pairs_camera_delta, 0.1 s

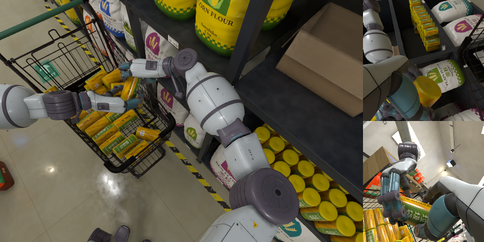R -189 -170 756, -51 8 86, -85 -19 -49, 51, tips 22 22 153, 29 95 155, 5 94 155. L -214 -119 774, 36 -57 74, -91 -38 15, 70, tips 22 -13 153, 30 -103 155, 5 -104 154. Base. Camera 1675, 2 -46 -89

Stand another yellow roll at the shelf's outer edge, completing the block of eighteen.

R: position x=+0 y=-1 z=-1 rotation rx=+0.0 ry=+0.0 rz=+0.0 grip=-15 thumb thumb_x=+1 thumb_y=+22 thumb_z=-4 index index_x=+0 index_y=-12 index_z=-2 middle middle_x=+0 middle_y=-9 middle_z=-2 | L: position x=-1 y=+2 z=-1 grip=+18 thumb thumb_x=+0 thumb_y=+10 thumb_z=+0 index index_x=+0 index_y=-10 index_z=+0 middle middle_x=+0 middle_y=-11 middle_z=+0 | base forward=+0 left=+0 turn_left=+0.0
